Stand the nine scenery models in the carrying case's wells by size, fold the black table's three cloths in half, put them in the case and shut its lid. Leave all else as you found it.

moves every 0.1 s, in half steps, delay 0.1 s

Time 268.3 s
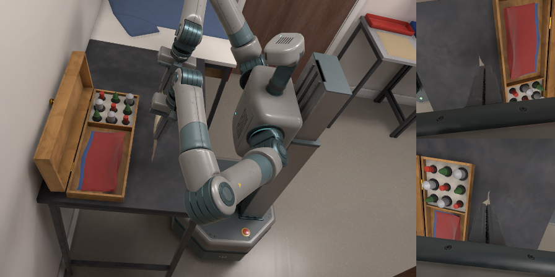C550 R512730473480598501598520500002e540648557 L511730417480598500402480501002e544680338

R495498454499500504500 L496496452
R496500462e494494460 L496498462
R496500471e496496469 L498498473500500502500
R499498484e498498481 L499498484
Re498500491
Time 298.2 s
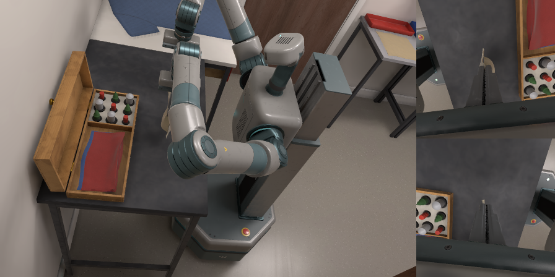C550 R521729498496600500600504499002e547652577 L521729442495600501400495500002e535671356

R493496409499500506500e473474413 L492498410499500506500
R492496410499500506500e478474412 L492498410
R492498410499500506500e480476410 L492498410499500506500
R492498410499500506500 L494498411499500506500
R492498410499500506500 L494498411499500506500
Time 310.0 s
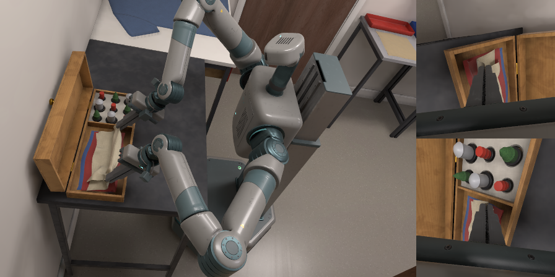C550 R476756448440580500580560500002e532652515 L476756390439580500420439500002e558709317

R475462503 L475462501
R473462502 L475462503
R473464502e503498505 L471462502
R473464502e502500502 L471462502
R471464502 L471464502
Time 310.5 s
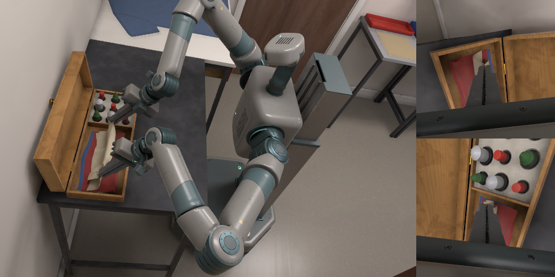C550 R471750447440580500580560500002e533651517 L471750390439580500420439500002e556707319

R471464502 L473464501
R471464502 L473464502
R473466502 L473464502e485480515
R471466502 L471464500
R469468500 L469468500
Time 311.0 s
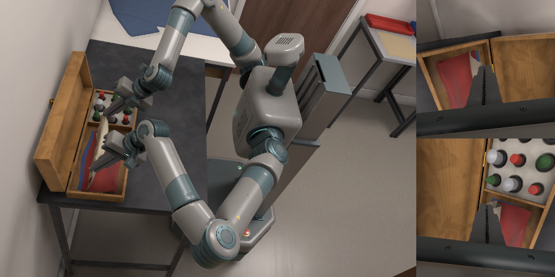C550 R465743447440580500580560500002e533651519 L465743391439580500420439500002e553704322

R467472499 L467472499
R464474498 L464474498
R464478498 L462476498
R464480498 L464478498
R467484499 L468482497
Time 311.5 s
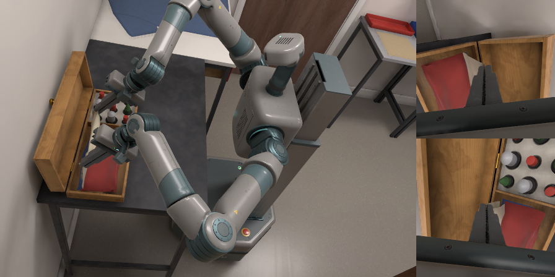C550 R458738447440580500580560500002e531653520 L458738390440580500420440500002e549701325

R471490500 L472490498
R475496501 L476496499
R479498502 L479498502
R483502503 L485500501
R491506502 L489506502
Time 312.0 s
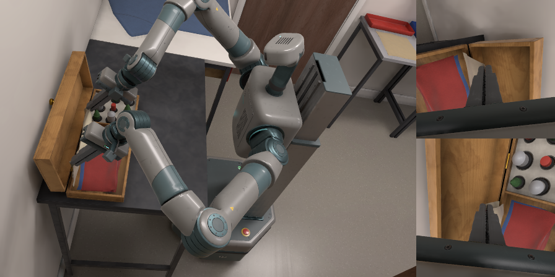C550 R451736446440580500580560500002e529656519 L452736389439580500420439500002e546701327

R496512501 L496510501
R500516502 L500516502
R504518503 L504518501
R508518502 L508518502
R512518502 L512518501
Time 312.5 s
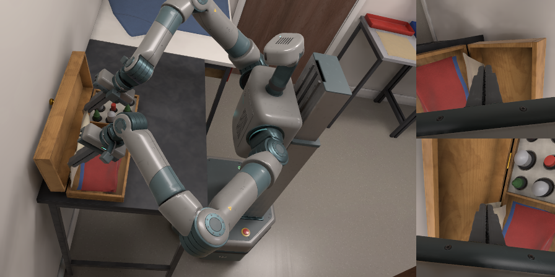C550 R450739447440580500580560500002e527657519 L450739389439579500421439500002e546702327

R516518501e501500488 L516518501
R520520502 L520520502
R526520503 L524522503
R530524504 L528522502
R534526503 L535526501
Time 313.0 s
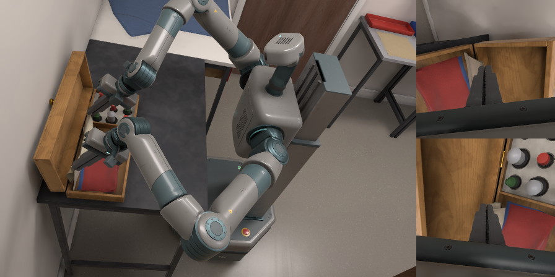C550 R453744446439580500580561500002e528656518 L453743389439579500421439500002e548705325

R536528502 L536526502e520508484
R538528502 L538528502
R540528502 L540526502
R542528503 L543528501
R544528503 L545530501
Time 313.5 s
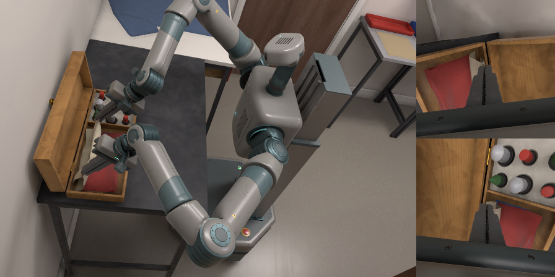C550 R460749446439580500580561500002e529655517 L460749390439579500421439500002e551706322

R545528501 L545528501
R545528501 L545528501
R545528501 L545528501
R544528503e506498479 L545528501
R542524503 L543524501
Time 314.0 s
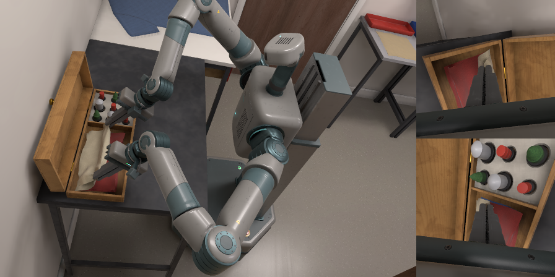C550 R468755446439580500580561500002e530655515 L468755390439579500421439500002e555709319

R540522502 L540520502
R538518504 L538518502
R534516503 L535516501
R530512502 L530512502
R526510501 L526508501
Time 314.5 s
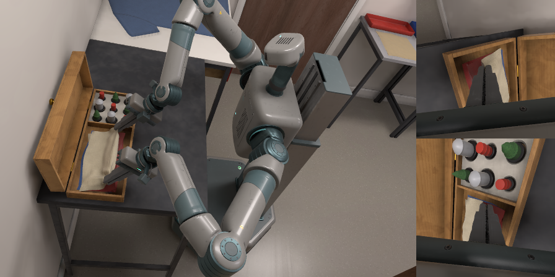C550 R477760446439580500580561500002e532653512 L477760389439579500421439500002e560712316

R518506502
hold
hold
hold
R504496503500502500513 L502498502500500500513
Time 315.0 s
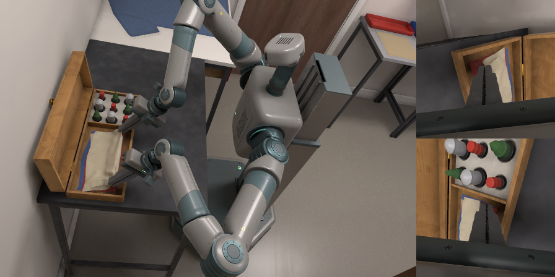C550 R479761446440580500580560500002e532653511 L479761389439579500421439500002e561713315

R503494505 L502496502
R501492504
R500492502 L502494502
L502494502
R502494500 L502494502
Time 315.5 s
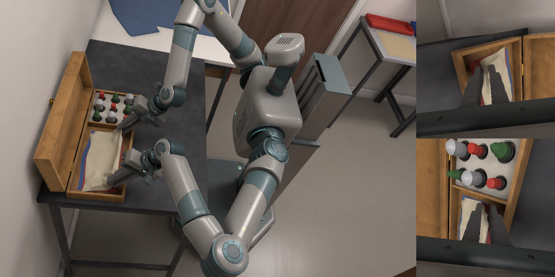C550 R479761447440580500580560500015e532653512 L479761390439579500421439500015e561713315

R506492501 L506490501
R510486502 L508486502
R514482503 L512482502
R516480501 L516480501
R518478502 L518476502
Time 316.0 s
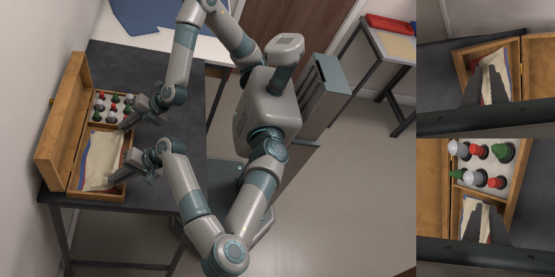C550 R480759447439580500580561500015e533652512 L480759390439579500421439500015e561712315

R518476502 L520474502
R520472502 L520470502e508484500
R522468501 L522468503
R526466501e522480501 L524466501
R526466501 L526466501
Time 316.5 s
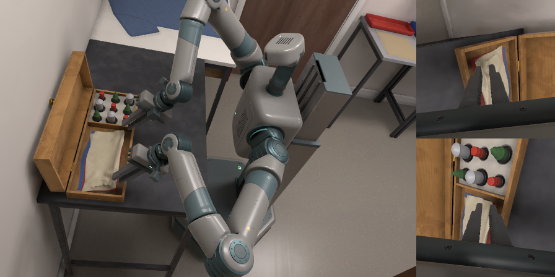C550 R485753447440580500580560500015e537648514 L485753390439579500421439500015e563709315

R520474502 L520474502
hold
hold
hold
R503486507502498500500 L502486502498502500500
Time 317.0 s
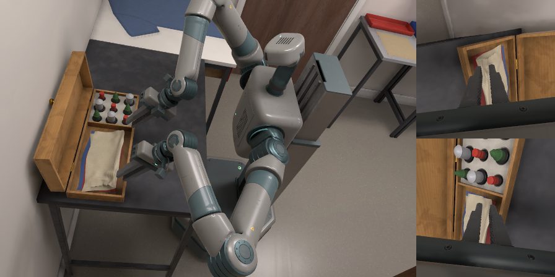C550 R487750447440580500580560500015e539646514 L487750390439579500421439500015e564708314

R503472513506494501505 L502470502496506499505
R505454524510490502500 L504448503495510497500
R507440534512486502500 L503432505493516496505
R503436544516482501500 L501418506489522494500
R499436551520478502503 L498414510487526493500e493458513
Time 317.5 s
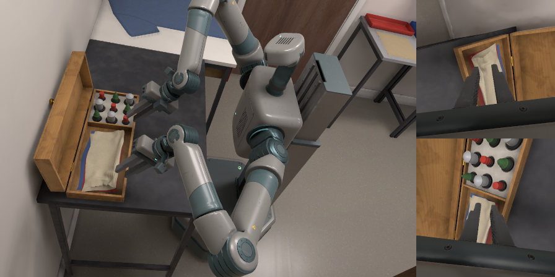C550 R487743450439579501579561508020e542643518 L487742390441581502420441507026e564706315

R493450554524472503500 L495424515486532491500
R486464556528470504500e514488550 L490442520486534491504
R484472556528468504500 L487460524484536490500
R482476556528470502503 L484468525484538490500
R482476556528468502500 L484470525484538490500
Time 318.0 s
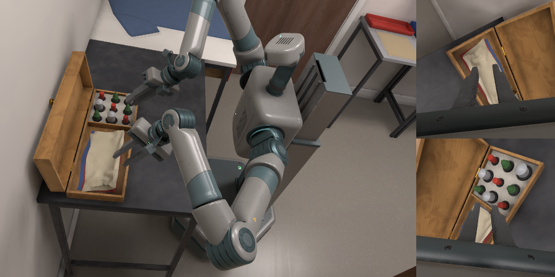C550 R485734461437578502574559533027e546639530 L485730393447585506420448531030e561698318

R482476557528470504500 L484470525484538490504
R482478557528468504500 L484470525483538492500
R482478557530468504500e509498547 L484470525483538492500
R482476556530468504500e511498547 L484472525484536490500
R482476556528468504503e512500548 L484472525484536490504
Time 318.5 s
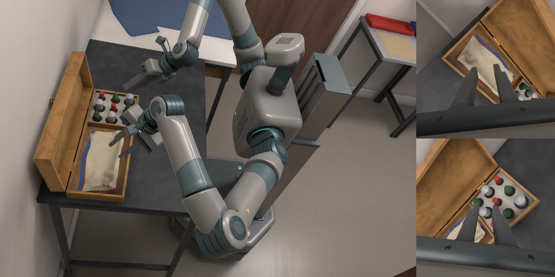C550 R480729473434575503560550562026e548639543 L481724398456589509430459559034e553693325

R482476556528470504500 L486472526484536490500
R480476557528470504500 L484470525484538490500
R478476555528468504500 L484470525484538490500
R473476551528468502500e494518556 L482472527484538490504
R462476545528468502500e487522550 L478474538484538490500
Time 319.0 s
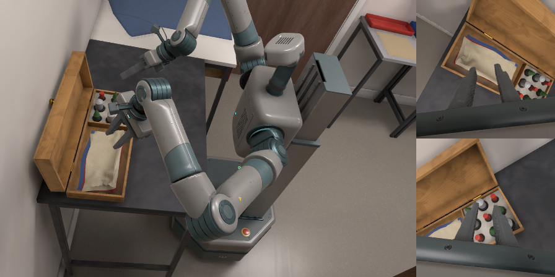C550 R477725483432573503545538581029e550639552 L478719402464593510444471578042e547689331

R449476538528470504500 L469474549484536490500
R438476532528470504500 L461476561484536490500
R433476529528470504500 L455476570483536492500e438464589
R431474526528468504500 L453476576483538492500
R433476527528468504500 L453476576483538492503
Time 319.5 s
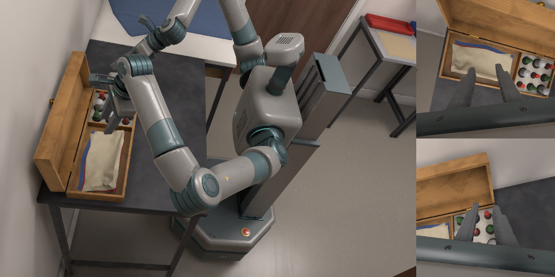C550 R465721490431572502525521595029e547643560 L470714413473596507465484592042e536683344

R437476526528470504500 L454478572483536492500
R440478524525472505500 L455480568485532493500
R445484519522476505500e482514506 L461482559487528493500e462472592
R452494516518480504500e481516502 L467484552489526494500e474466584
R459502512512486502500e480516498 L472484543491522496500e483468572
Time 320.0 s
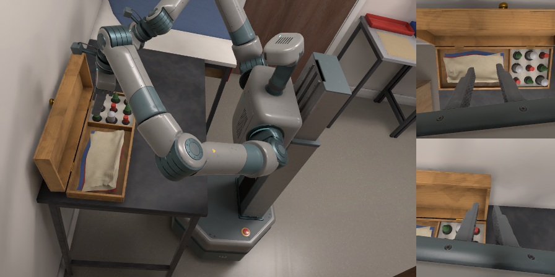C550 R452717494429570501505504600029e544647564 L461710427481598502488495599045e526677364

R466510507 L478488536493518496500
R473514502 L484490527494514499500
R480516500 L488492520496510499500
R488510499 L494494511
hold
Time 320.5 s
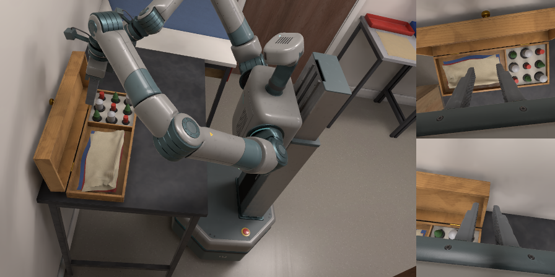C550 R445720496428570500500500600029e541650563 L456708433483599500499500600045e523673375

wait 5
R502498498
hold
hold
R496504499
R488512499
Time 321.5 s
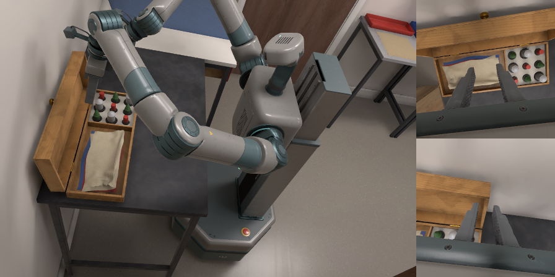C550 R445720495428570500500500600029e540650563 L456708434483599500499500600045e523672376

R478524499
R471532500e464534498
R467532499502498500500e456546505
R469530502e458546505
R473524501
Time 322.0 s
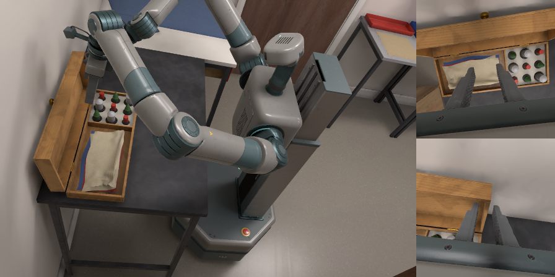C550 R440726495428570500500500600029e536655563 L456708433483599500499500600045e523672376

R480520500
R486516499
R490512500
R494506501
hold
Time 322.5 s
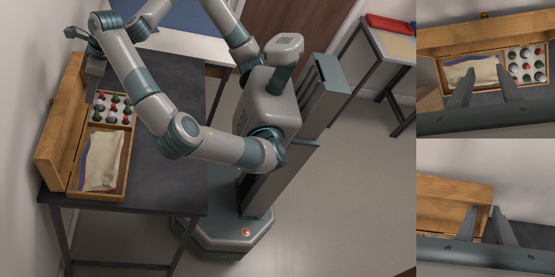C550 R435730495428570500499499600029e531660563 L456708434483599500499500600045e523672376

hold
hold
R502498500498500500496
R502498502498502500500
R502498502498502500496
hold
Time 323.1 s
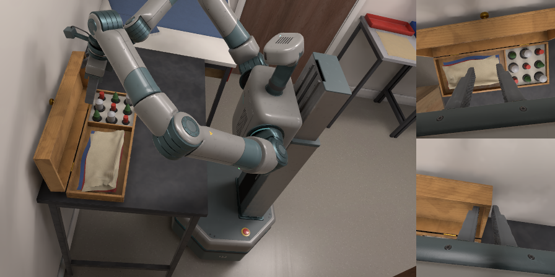C550 R435730495428570500500500600021e531660563 L456708434483599500499500600045e523672376

R504498501500500500496
hold
R502498500500500500496
hold
R502498500500500500496
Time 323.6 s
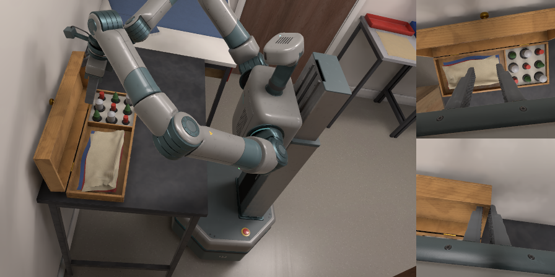C550 R435730496428570500500500600013e531660563 L456708434483599500499500600045e523672376

hold
R502498500500500500497
hold
hold
R504496499500500502500 L498498502
R506496499499500506500 L493498503
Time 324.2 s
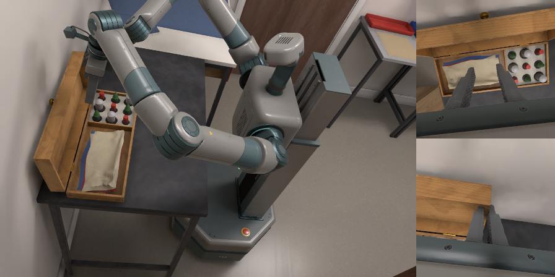C550 R435730496429570500500500600008e531660563 L456708434483599500499500600045e522672376

R511494498500500508500 L487498503
R515494499499500512500 L483498503
R516494499499500514500 L481498504
R518494500499500514500 L479500504
R518494500499500514500 L478500506
